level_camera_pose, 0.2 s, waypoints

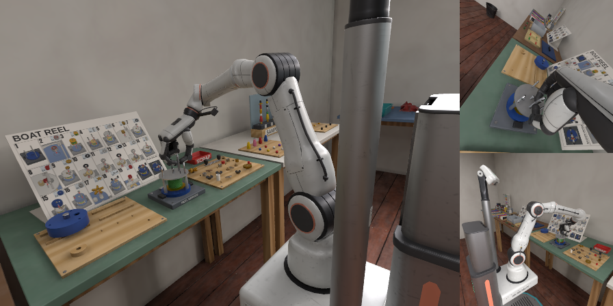R -226 318 900, -6 100 -3, -82 -7 -57, 0, tips 24 50 154, 26 80 157, 10 64 89, -15 61 79, -31 59 72. Base. Camera 426, -2 30 95, 100 8 0
R443580475494600497418493443000t500500500i500500500m500500500r500500500l500500500 B500500500

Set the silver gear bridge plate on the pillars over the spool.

R443579475494600497418493443004t500496499i499504499m500499503r500499502l501499503
